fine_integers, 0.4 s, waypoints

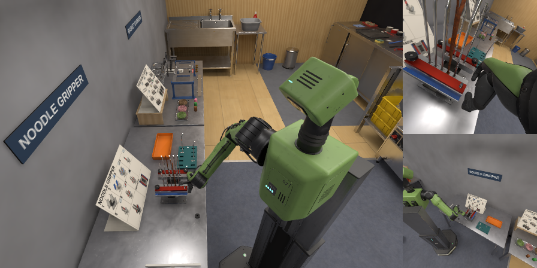R 178 -483 932, 19 -10 -98, -47 -88 0, 21, tips 17 22 106, 17 72 107, 6 44 74, -10 40 66. Base. Camera 515 206 1973, -40 -64 -65, -84 55 -2
17768,-48307,93196,29803,-7410,3188,2069,1664,2205,10593,1670,7185,10715,636,4363,7433,-1008,4022,6583,0,0,0

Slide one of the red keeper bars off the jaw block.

19052,-49168,91764,29362,-8593,3344,2088,1656,2187,10600,1647,7194,10717,637,4364,7444,-983,4031,6556,2,0,-2
